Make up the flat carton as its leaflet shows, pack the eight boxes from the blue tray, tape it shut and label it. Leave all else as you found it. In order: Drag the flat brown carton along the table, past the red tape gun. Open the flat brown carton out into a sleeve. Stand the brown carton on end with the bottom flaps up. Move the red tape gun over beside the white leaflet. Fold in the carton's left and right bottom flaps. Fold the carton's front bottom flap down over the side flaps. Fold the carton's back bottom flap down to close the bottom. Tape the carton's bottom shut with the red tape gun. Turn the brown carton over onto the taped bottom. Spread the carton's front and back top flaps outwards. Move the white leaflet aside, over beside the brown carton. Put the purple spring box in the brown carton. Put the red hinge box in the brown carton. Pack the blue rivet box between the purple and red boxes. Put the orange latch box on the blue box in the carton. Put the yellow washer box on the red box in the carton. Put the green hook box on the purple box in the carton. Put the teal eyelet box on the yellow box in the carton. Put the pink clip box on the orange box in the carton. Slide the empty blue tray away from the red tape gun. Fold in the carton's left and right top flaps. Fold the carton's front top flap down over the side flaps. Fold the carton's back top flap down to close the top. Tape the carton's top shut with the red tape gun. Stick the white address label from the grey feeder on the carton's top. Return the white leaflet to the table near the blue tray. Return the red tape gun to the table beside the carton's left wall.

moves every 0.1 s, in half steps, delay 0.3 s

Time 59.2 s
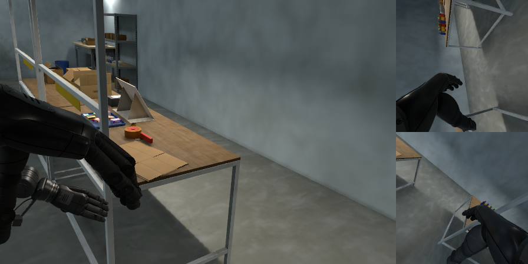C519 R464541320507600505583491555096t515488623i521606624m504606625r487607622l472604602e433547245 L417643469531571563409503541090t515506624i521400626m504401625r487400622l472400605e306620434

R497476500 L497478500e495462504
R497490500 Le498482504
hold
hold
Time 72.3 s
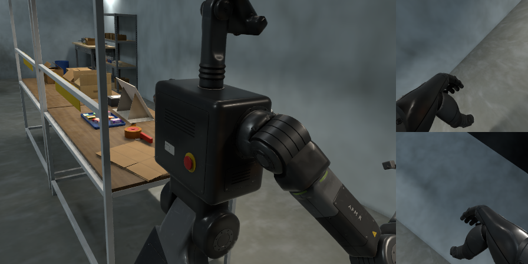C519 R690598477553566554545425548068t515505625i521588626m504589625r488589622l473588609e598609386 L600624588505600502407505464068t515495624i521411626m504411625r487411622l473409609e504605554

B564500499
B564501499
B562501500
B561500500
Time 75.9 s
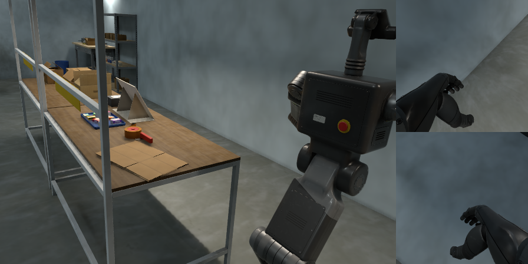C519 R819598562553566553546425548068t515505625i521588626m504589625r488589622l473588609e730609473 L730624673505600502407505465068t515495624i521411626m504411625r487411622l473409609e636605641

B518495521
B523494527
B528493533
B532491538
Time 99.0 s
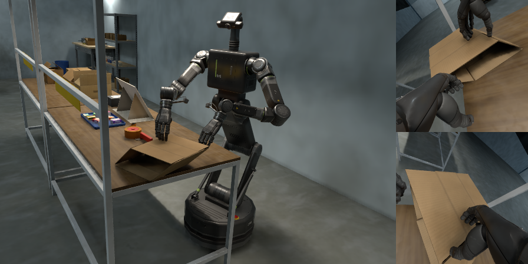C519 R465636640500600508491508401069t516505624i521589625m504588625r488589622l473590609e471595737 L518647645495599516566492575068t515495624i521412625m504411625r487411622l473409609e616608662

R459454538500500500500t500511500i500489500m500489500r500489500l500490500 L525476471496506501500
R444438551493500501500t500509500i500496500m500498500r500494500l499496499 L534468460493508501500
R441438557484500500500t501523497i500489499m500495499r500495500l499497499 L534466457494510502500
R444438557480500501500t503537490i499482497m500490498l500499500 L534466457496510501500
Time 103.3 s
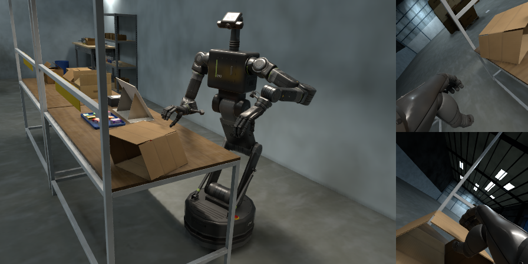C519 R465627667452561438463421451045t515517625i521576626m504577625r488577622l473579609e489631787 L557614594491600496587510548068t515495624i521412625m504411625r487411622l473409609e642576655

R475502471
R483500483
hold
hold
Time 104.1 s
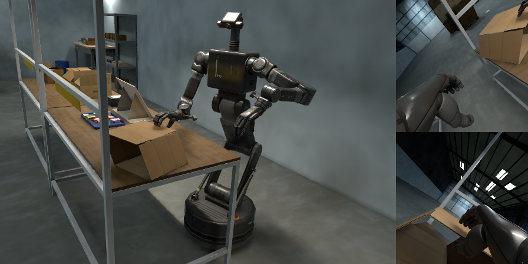C519 R456632659452561437463421451045t515517625i521576626m504577625r488577622l473579609e485629780 L557614594492600496587510548068t515495624i521412625m504411625r487411622l473409609e642576655

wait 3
Rt500507500i500496500m500496500r500496500l500497500
Rt500509500i500495500m500495500r500495500l500496500
Ri500495500m500495500r500495500l500496500
Rt500506500i500494500m500495500r500495500l500496500
Rt500505500i500494500m500495500r500495500l500496500
Rt500505500i500494500m500495500r500495500l500496500
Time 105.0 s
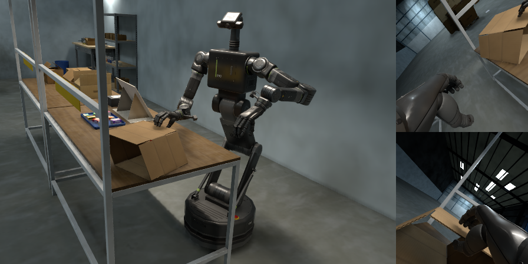C519 R457632659452561437463421451036t515522625i521573626m504574625r488574622l473577609e486629780 L557614594492600496587510548068t515495624i521412625m504411625r487411622l473409609e642576655

Rt499505500i500494500m500495500r500495500l500495500
Rt499505500i500494500m500495500r500495500l500495500
Rt500505500i500494500m500495500r500495500l500495500
Rt500505500i500494500m500494500r500495500l500495500
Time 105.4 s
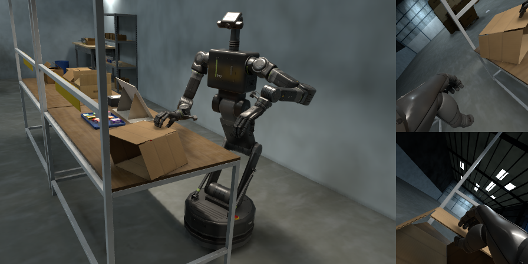C519 R457632659452561437463421451023t516529625i521566626m504567626r488568622l472572609e486629780 L557614594492600496587510548068t515495624i521412625m504411625r487411622l473409609e642576655

Rt500500499i500499500m500494500r500495500l500495500
Rt500503499i500497499m500499499r500494500l500494500
Rt501510497i500494498m500498498r500494500l500492500
Rt501517495i500491497m500498498
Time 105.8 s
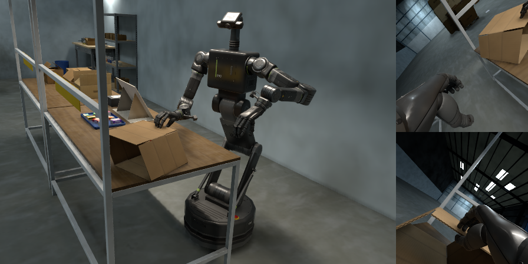C519 R457632659452561437463421451014t515533625i521561626m504562626r488562622l472566609e486629780 L557614594492600496587510548068t515495624i521412625m504411625r487411622l473409609e642576655

Rt502519493i500489496m500496498r500497499
Rt501515495r501495498
Rt500511496i499489496m500495498r501494497
R500500503
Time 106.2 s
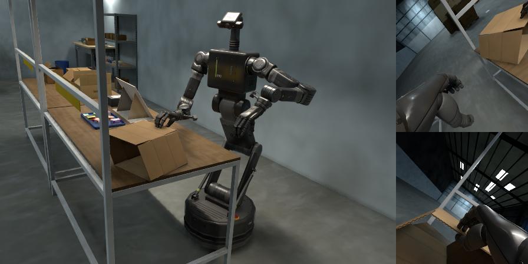C519 R457632659452561437463421451009t515536624i521559626m504560625r487557623l472557609e486629780 L557614594492600496587510548068t515495624i521412625m504411625r487411622l473409609e642576655

Rt500510497m500496499
Rr500496498
hold
R497478500506500495500
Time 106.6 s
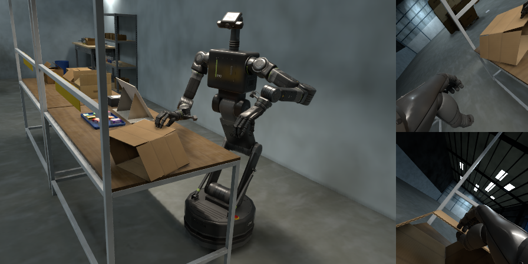C519 R457632659451561437463421452004t516540623i521558625m504559624r488556622l472556609e486629780 L557614594492600496587510548068t515495624i521412625m504411625r487411622l473409609e642576655

R497444500514500488500
R493418495520500483500e451474465
R491414492527500479500e443462449
R488420489530500477500e442452434
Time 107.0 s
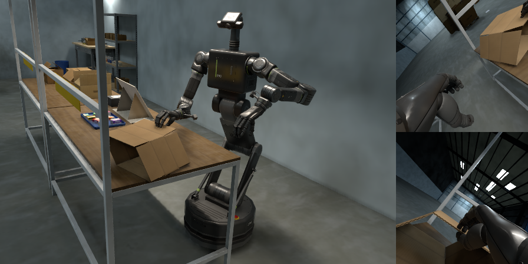C519 R456630659452563439462422450003t516539623i521558625m504558625r487555621l472556609e485629780 L557614594492600496587510548068t515495624i521412625m504411625r487411622l473409609e642576655

R490422485531500475500e437436428
R488428484531500475500e436426423
R486430481531498475500e436412423
R483438480533500474500t499510497i500490497l500499500e450412424
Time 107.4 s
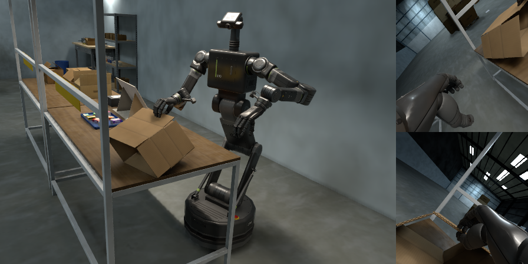C519 R455614657462579451452438438002t516540623i521557625m504557624r487555621l472556609e475622771 L557614594492600496587510548068t515495624i521412625m504411625r487411622l473409609e642576655

R479438479531500475500e469414421
R482442476531498475500e487420424
R486446478531496478500t500511496i499490496m500498499l500499500
R497450481528488481500l500499500
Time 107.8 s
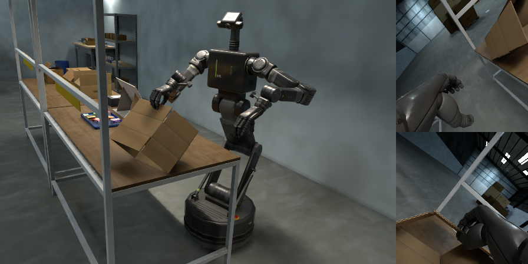C519 R452602653476593470444462427001t515540623i521557625m504557624r487554620l472556609e463606756 L557614594492600496587510548068t515495624i521412625m504411625r487411622l473409609e642576655

R511458488527480485500
R524470495522472492500e495448470
R535480501516466497500e487460488
R541488507511464498500m501499500e487474498
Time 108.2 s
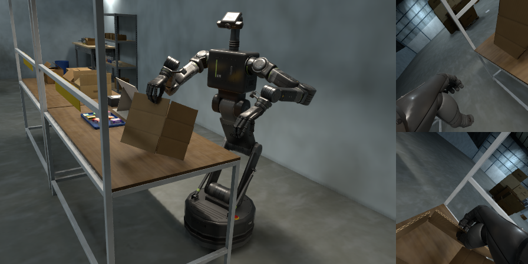C519 R451593649492599490444487418000t515540623i521555625m504556624r487554620l472555609e461591743 L557614593492600496587510548068t515495624i521412625m504411625r487411622l473409609e642576655

R543490510510464499500t500512496e496482495
R545492509510464499500e498482494
R546494507511462501500e493476495
R543494507511462501500e493474492 L500498503
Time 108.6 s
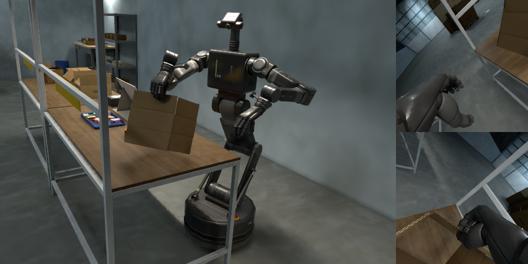C519 R458589649495600500465498407000t515540623i521555625m504556624r487554620l472554609e459582739 L557614594492600496587510548068t515495624i521412625m504411625r487411622l473409609e642576655

R542490509510464499500
R545492509511464498500
R545492509511462498500e510482484
R546492507511462501500e502470487
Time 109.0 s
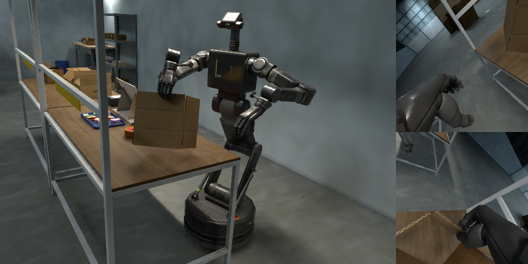C519 R467588651494600506490505401000t515540623i521555625m505556624r487554620l472554609e458578738 L557614594492600496587509548068t515495624i521412625m504411625r487411622l473409609e642576655

R545492509511464501500e504470486
R545492509511464501500e511476482
R545494509511462498500e514478480
R545492509510462499500e510468481
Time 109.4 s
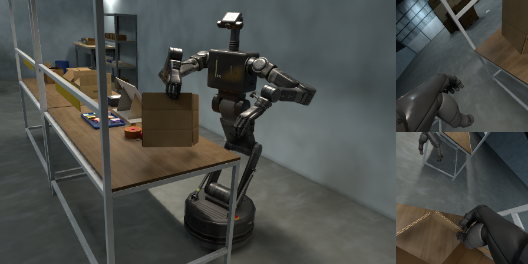C519 R476587652492599512516513402001t515540624i521555625m505556624r487554620l472554609e459575736 L557614594492600496587510548068t515495624i521412625m504411625r487411622l473409609e642576655

R545492509510464499500e511466480
R545492509511464501500e519468476
R545492509511464501500e520468477
R535492507508472501500e515472484
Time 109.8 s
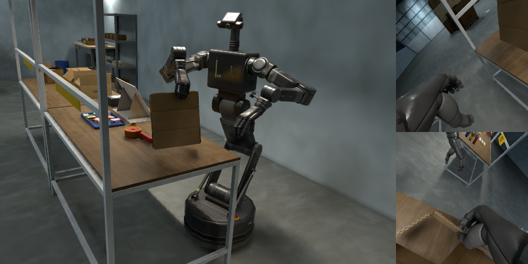C519 R485586653488598517540520411001t515540624i521555625m505556624r487554620l472554609e461570733 L557614594492600496587509548068t515495624i521412625m504411625r487411622l473409609e642576655

hold
Rt502512496i499490497l500499500
hold
hold
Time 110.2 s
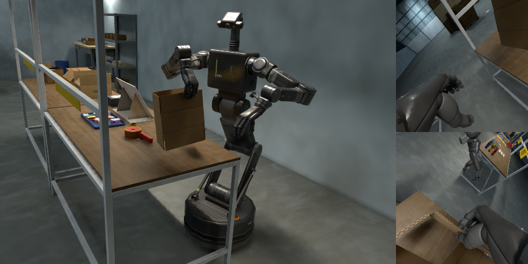C519 R493585654484597520558526423001t515540624i521555625m505556624r487554620l472554609e463564729 L557614593491600496587510548068t515495624i521412625m504411625r487411622l473409609e642576655

R501496504
hold
L503496503
R501496504
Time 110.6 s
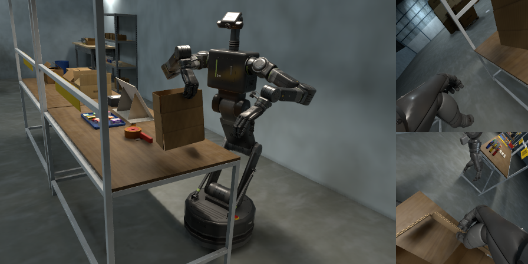C519 R493586654484597520558526423001t515540624i521555625m505556624r487554620l472554609e463563729 L557614594492600496587509548068t515495624i521412625m504411625r487411622l473409609e642576655

hold
R501496504
hold
hold
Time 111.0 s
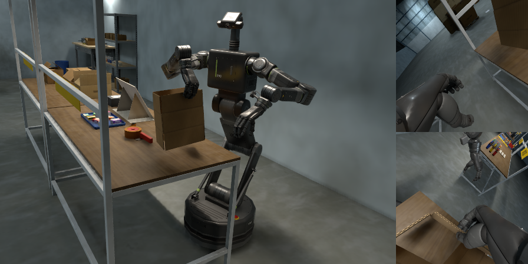C519 R493585654484597520558526423001t515540624i521555625m505556624r487554620l472553609e463563729 L557614594492600496587510548068t515495624i521412625m504411625r487411622l473409609e642576655

B499499500
B494496500
B484489500
B473482500
B463475500
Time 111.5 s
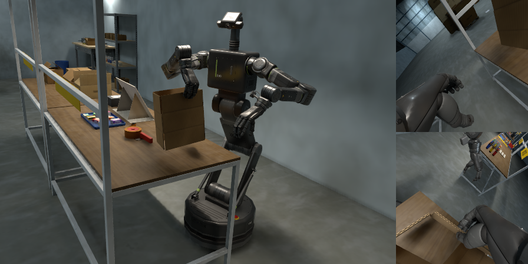C519 R493585654484597520558526423001t515540624i521555625m505556624r487554620l472553609e463563729 L557614594492600496587509548068t515495624i521412625m504411625r487411622l473409609e642576655

B455470500
B449466500
B447465500
B447465501
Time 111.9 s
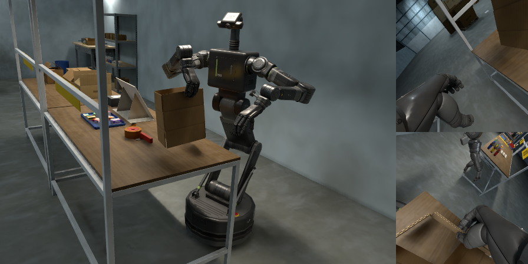C519 R495585666484597520558526423001t515540624i521555626m505556624r487554620l472553609e464564742 L558614605492600496587509548068t515495624i521412625m504411625r487411622l473409609e645575668

Rt501513495i499489495 B450467501
B454469500
B459473500
B468479500
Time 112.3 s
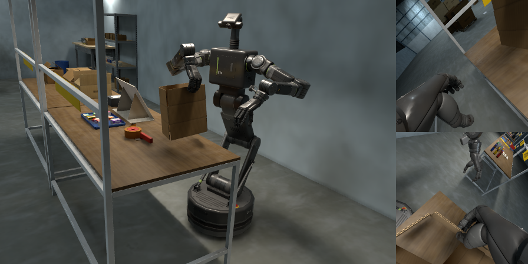C519 R498585694484597520558526423001t515540624i521555626m505556624r487554620l472553609e468563768 L562613633492600495587510548068t515495624i521412625m504411625r487411622l473409609e648576694

B479486500
B490493500
L496504493502500499500
L496504493
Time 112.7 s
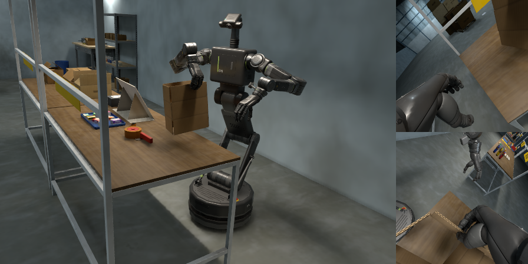C519 R501585715484597520559525423000t515540624i520555625m505556624r487554620l472553609e471563789 L565613654491600495587510548068t515495624i521412625m504411625r487411622l473409609e650576715

hold
hold
hold
hold
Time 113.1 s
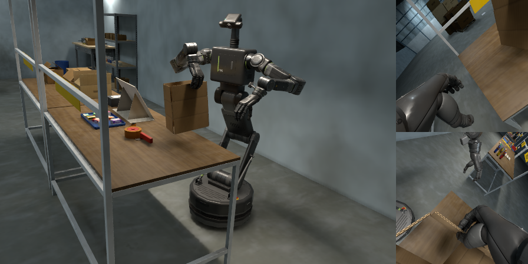C519 R502585717484597520559526423000t515540624i520555625m505556624r487554620l472553609e472563792 L565614656492600496587509548068t515495624i521412625m504411625r487411622l473409609e650576718

hold
hold
hold
hold
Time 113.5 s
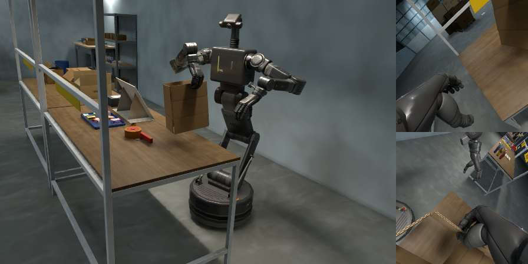C519 R502585718484597520559526423000t515540624i520555625m505556624r487554620l472553609e471563792 L566613657492600496587509548068t515495624i521412625m504411625r487411622l473409609e651576718

R498528504
R497560505
R497580505
R498574504499500498500
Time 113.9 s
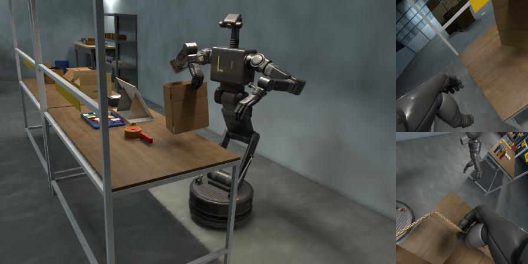C519 R502585717484597520559526423000t515540624i520555625m505556624r487554620l472553609e472563792 L565614656492600496587509548068t515495624i521412625m504411625r487411622l473409609e650576718

R498560504495500494500t502513495m499499500r501500500
R500544506491500492500
R500534506488500492500
R498530507486500491500
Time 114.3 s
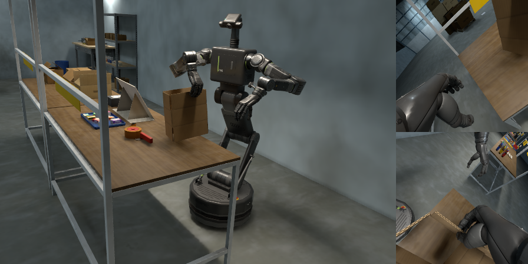C519 R501599717484597520559525423000t515540624i520555625m505556624r487554620l472553609e471572794 L566614657492600496587509548068t515495624i521412625m504411625r487411622l473409609e651576718

R498520504
hold
hold
hold
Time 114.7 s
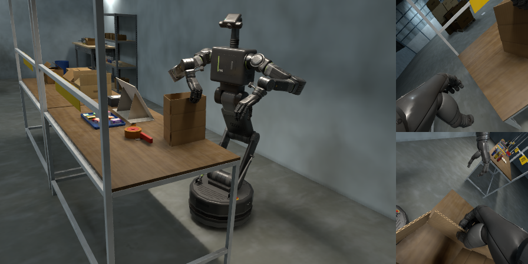C519 R501608717490599513560516422000t515541623i520555625m504556624r488554620l472553609e469580799 L566614657492600496587509548068t515495624i521412625m504411625r487411622l473409609e651576718

hold
Rt501506498i500494498
Rt500501500i500499500m500499500r500499500
Rt500499500i500501500m500501500r500501500l500501500
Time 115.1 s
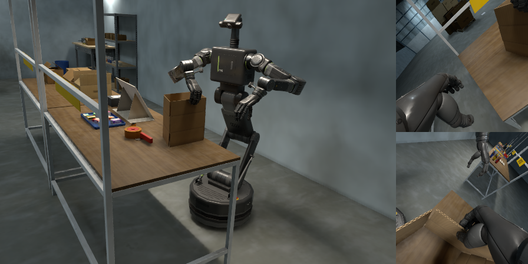C519 R501609717491599511560514421000t515541623i520555625m504556624r488554620l472553609e469581800 L566614657492600496587509548068t515495624i521412625m504411625r487411622l473409609e650576718

Rt500498500i500502500m500502500r500502500l500502500
Rt500498500i500502500m500503500r500503500l500503500
Rt500497500i500503500m500503500r500503500l500504500
Rt500491500i500508500m500509500r500509501l500509500
Rt500490501i500509500m500508501r500510501l500513500
Rt500491501r499508501
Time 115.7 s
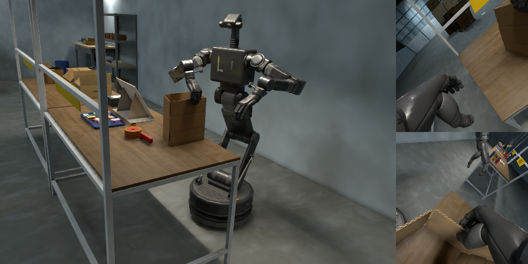C519 R501609717491599511560514421004t515538624i520557625m504558624r488556621l472555609e469581800 L566614657492600496587509548068t515495624i521412625m504411625r487411622l473409609e650576718

hold
Ri501501500m500501500
hold
hold
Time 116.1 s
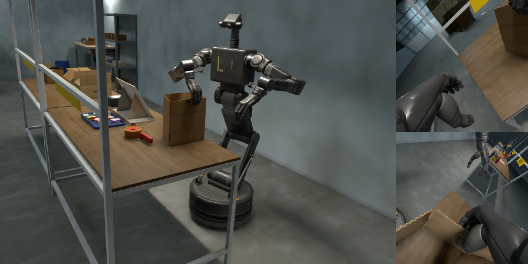C519 R501609717491599511560514421022t514529624i520566625m504566625r488566622l472568609e469581800 L566614657492600496587509548068t515495624i521412625m504411625r487411622l473409609e650576718

hold
R498484504
R498458504
R500434503
R503428503
